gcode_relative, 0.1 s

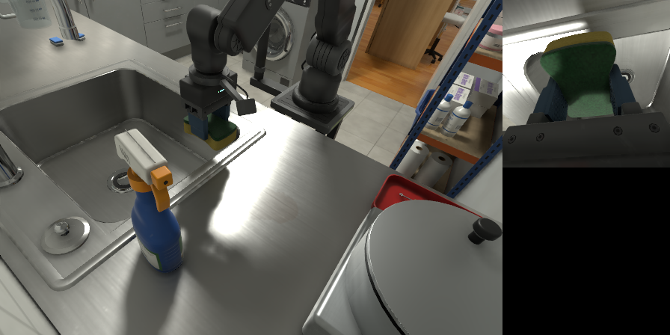R 372 -65 984, 0 1 -100, 100 0 0, 49. Camera 709 251 1326, -61 -37 -70, -60 79 10

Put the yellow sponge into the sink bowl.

G91 G1 X3.2 Y-20.7 Z-7.8 A0.0 B0.0 C0.0 S46.1
